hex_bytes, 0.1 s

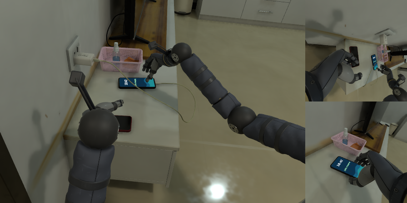R 22 541 867, -42 91 1, -16 -9 98, 54, tips 15 13 124, 21 82 126, 4 82 125, -12 82 122, -27 85 109. L -72 421 500, 43 27 86, 76 -62 -19, 32, tips 15 -23 124, 21 -70 125, 4 -71 125, -12 -71 122, -27 -73 110. Camera 983, 5 62 78, 100 -9 0

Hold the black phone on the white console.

7E38278117FE8277F05948008008008007E58008008008008007EE800800800800800800800800800800A8B800800800800800800800800800800800800800800800
